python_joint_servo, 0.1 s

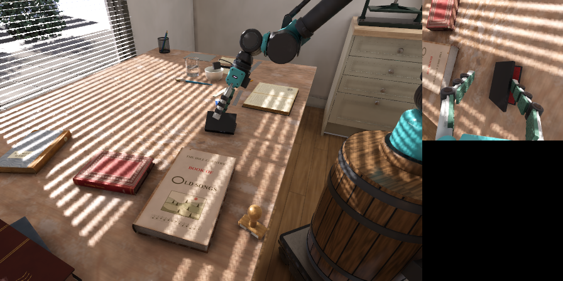R joints -48 26 137 24 73 -8, 567 501 826, -10 48 -87, 77 -52 -37, 82. Camera -128 787 1240, 77 -28 -58, -35 -94 -1
arm.servo_j([-0.831, 0.458, 2.391, 0.424, 1.282, -0.143])
arm.gripper.move(0.082)

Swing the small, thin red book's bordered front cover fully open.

arm.servo_j([-0.862, 0.428, 2.361, 0.447, 1.268, -0.114])
